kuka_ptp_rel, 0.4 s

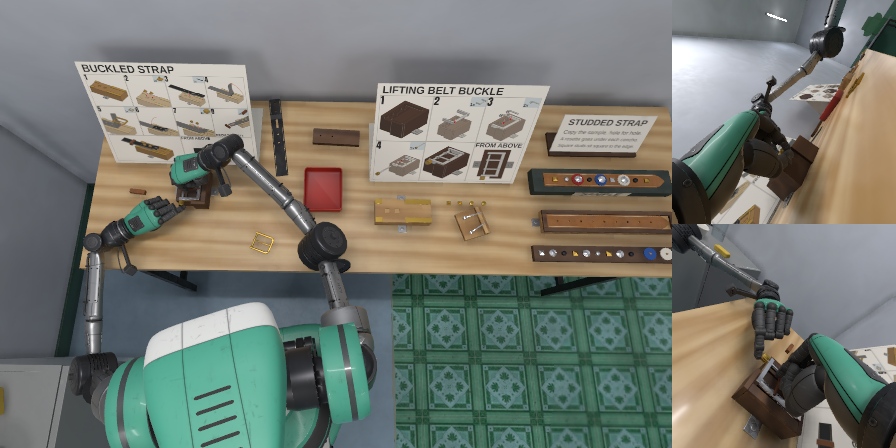R joints 86 1 -53 51 93 -72 -53, 600 136 66, -1 25 -97, -3 97 25, 0, tips 21 44 80, 17 52 126, 6 43 74, -10 40 66, -22 39 60. L joints 29 43 -10 94 133 -61 -102, 553 167 48, 49 -72 -50, 11 62 -78, 0, tips 17 -41 122, 17 -55 123, 6 -45 63, -10 -42 56, -22 -41 51. Torso joints 168. Base. Camera 121 -187 1149, 28 -5 -96, -16 -99 1

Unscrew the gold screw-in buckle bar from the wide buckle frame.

R: PTP_REL {A1 -0.07, A2 0.18, A3 -0.02, A4 0.46, A5 -0.06, A6 0.03, A7 0.25}
R: SET_index({index_x 0.2, index_y -2.4, index_z -1.2})
L: PTP_REL {A1 -1.37, A2 0.50, A3 0.82, A4 1.44, A5 0.22, A6 0.34, A7 0.13}
L: GRIP(2.4)
L: SET_thumb({thumb_x -0.5, thumb_y 12.6, thumb_z 3.2})
L: SET_index({index_x -1.6, index_y -10.1, index_z 3.1})
L: SET_middle({middle_x 0.0, middle_y 0.7, middle_z 3.4})
L: SET_ring({ring_x 0.2, ring_y 2.3, ring_z 6.3})
L: SET_little({little_x 0.6, little_y 2.0, little_z 3.0})
